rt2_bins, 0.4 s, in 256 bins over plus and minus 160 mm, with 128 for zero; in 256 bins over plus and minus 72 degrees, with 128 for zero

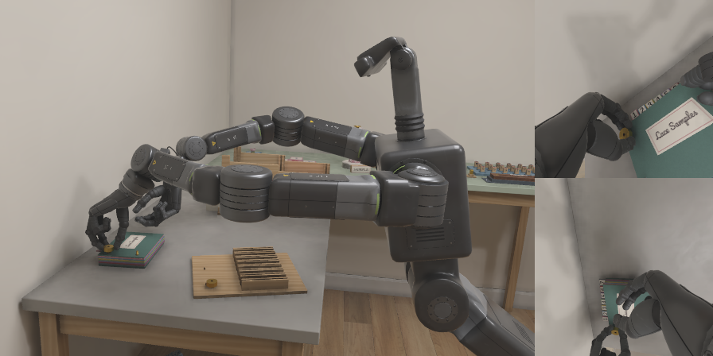R 722 22 82, 55 78 -31, -18 -25 -95, 13, tips 15 33 124, 23 61 125, 6 61 125, -10 40 66, -21 39 60. L 740 153 49, -3 13 -99, -100 -9 1, 15, tips 16 -31 125, 23 -59 125, 6 -63 126, -10 -42 60, -22 -40 54. Base. Camera 213 1142 477, 15 -96 -23, -99 -17 4

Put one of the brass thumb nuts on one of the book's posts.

0 128 128 128 128 128 128 219 128 128 128 128 128 128 128 128 128 128 128 128 128 128 128 126 128 128 128 127 98 255 127 130 128 128 128 128 128 127 129 128 128 129 128 128 129 128 128 128
